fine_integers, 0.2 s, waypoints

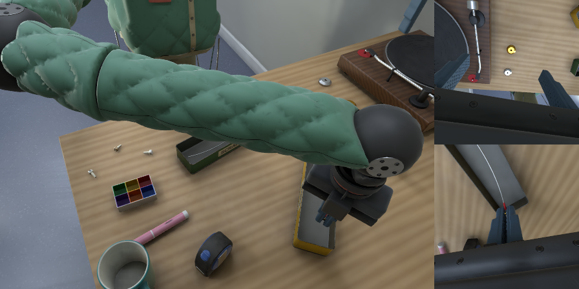R 894 85 97, 0 0 -100, 81 59 0, 4. L 645 422 278, 0 0 -100, 0 -100 0, 110. Camera 1044 -185 576, -59 23 -78, 33 94 3
89442,8545,9745,14282,27960,16,356,64509,42192,27763,31403,4,-30,11000

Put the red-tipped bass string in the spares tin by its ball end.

89433,8582,8551,14310,27936,47,0,64482,42181,27782,31412,2,-14,11000
